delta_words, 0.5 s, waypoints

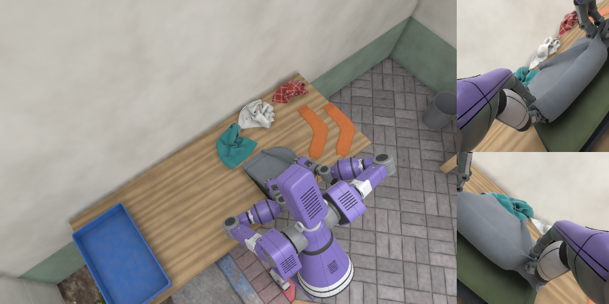R 321 1897 798, -20 94 26, -69 -32 64, 0, tips 18 45 122, 21 61 126, 4 59 125, -13 53 122. L 155 1895 675, -20 95 26, 26 31 -92, 0, tips 19 -43 122, 21 -60 127, 4 -56 125, -12 -50 122. Base. Camera 1983, -4 90 43, 100 5 0

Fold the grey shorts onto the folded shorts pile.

R right 17 down 37 near 23 tipaway 0t502530482i499473488m500487494r500499500 L right 18 down 36 near 23 tipaway 0 close 1t501468482i498528487m501511494 B500500500
